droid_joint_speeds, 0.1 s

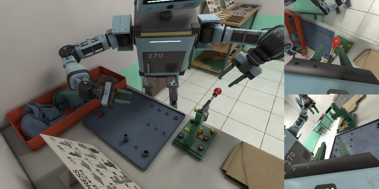R joints 85 71 -75 109 -23 51 -57, 442 -194 193, 1 97 -24, 82 -15 -55, 38. L joints 116 66 -75 109 124 -89 11, 428 258 280, -15 -51 -85, 55 67 -50, 47. Torso joints 414. Base. Camera 1027 -79 701, -77 -6 -64, -4 100 -5

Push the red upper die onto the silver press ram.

[-0.03, -0.06, 0.04, -0.48, -0.39, 0.96, -0.78, 0.66, 0.00, 0.00, 0.00, 0.01, 0.00, 0.00, 0.00, 0.57, 0.000, 0.000, 0.000, 0.00]
